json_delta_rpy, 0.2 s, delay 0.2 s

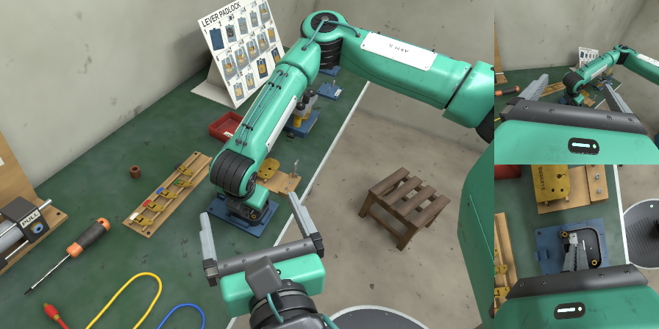R 539 -176 31, -12 -42 -90, -96 28 0, 3. L 506 70 316, 42 -90 -7, -89 -43 15, 110. Base. Camera 478 345 675, 10 -71 -70, -98 -21 7

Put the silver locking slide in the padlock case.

{"right": {"grip": 0.11}}
